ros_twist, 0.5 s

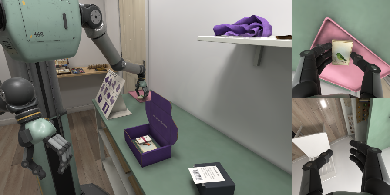R 439 -233 224, 42 0 -91, 63 71 30, 44, tips 0 -32 145, 23 30 147, 0 30 147, -23 30 147. L -16 790 35, 0 1 -100, -100 -6 0, 48, tips 0 34 145, 23 -32 147, 0 -32 146, -23 -31 146. Base. Camera 888 -401 591, -54 76 -36, 81 58 -1

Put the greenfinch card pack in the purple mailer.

right_twist: {linear: {x: 0.000, y: 0.000, z: 0.000}, angular: {x: 0.00, y: 0.00, z: 0.00}}
right_gripper: {position: 0.044}
right_thumb: {thumb_x: 0.000, thumb_y: 0.000, thumb_z: 0.000}
right_index: {index_x: 0.000, index_y: 0.000, index_z: 0.000}
right_middle: {middle_x: 0.000, middle_y: 0.000, middle_z: 0.000}
right_ring: {ring_x: 0.000, ring_y: 0.000, ring_z: 0.000}
left_twist: {linear: {x: 0.067, y: -0.026, z: 0.176}, angular: {x: -0.17, y: -0.01, z: -0.05}}
left_gripper: {position: 0.033}
left_thumb: {thumb_x: 0.000, thumb_y: 0.000, thumb_z: 0.000}
left_index: {index_x: 0.000, index_y: 0.000, index_z: 0.000}
left_middle: {middle_x: 0.000, middle_y: 0.000, middle_z: 0.000}
left_ring: {ring_x: 0.000, ring_y: 0.000, ring_z: 0.000}
cmd_vel: {linear: {x: 0.000, y: 0.000}, angular: {z: 0.000}}
